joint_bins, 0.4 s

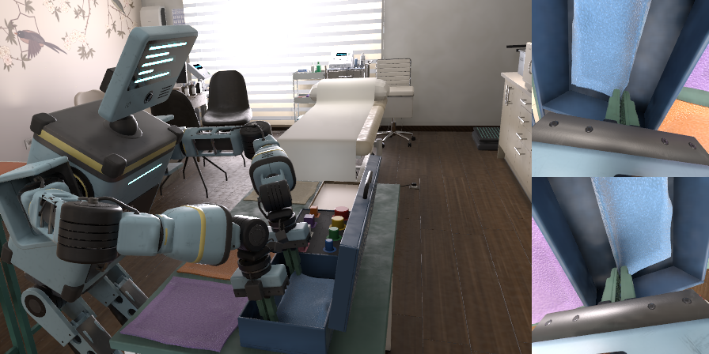R joints 131 40 -115 98 -93 65 -30, 570 -221 46, 19 0 -98, 98 -1 19, 4. L joints 124 7 -106 78 -94 73 -18, 574 -7 46, 19 1 -98, -98 1 -19, 4. Torso joints 374. Base. Camera 840 -1014 654, -29 90 -32, 95 29 -7

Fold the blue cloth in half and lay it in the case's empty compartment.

125 130 126 135 124 126 134 4 125 130 126 135 126 126 134 4 127 128 128 128
